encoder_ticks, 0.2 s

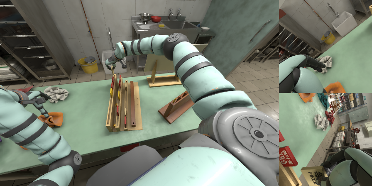R joints 98 43 -108 60 -59 30 119, 691 -151 196, 38 -16 -91, 41 91 1, 3, tips 13 31 104, 21 47 106, 6 48 105. L joints 42 -10 15 122 55 -159 59, 484 200 238, 0 0 -100, -100 0 0, 81, tips 13 10 103, 18 -89 104, 3 -90 105. Torso joints 282. Base. Head -29 46. Camera 109 -39 605, 55 -33 -77, -48 -88 4
3164,2538,825,2731,1377,2387,3397,3,13,31,104,21,47,106,6,48,105,2531,1940,2217,3436,2672,237,2719,81,13,10,103,18,-89,104,3,-90,105,282,0,0,2048,1722,2569

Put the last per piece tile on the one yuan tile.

3224,2609,799,2868,1360,2371,3434,0,14,43,100,19,40,103,5,42,103,2532,1939,2217,3436,2671,236,2719,81,13,10,103,18,-89,104,3,-90,105,282,0,0,2048,1723,2569
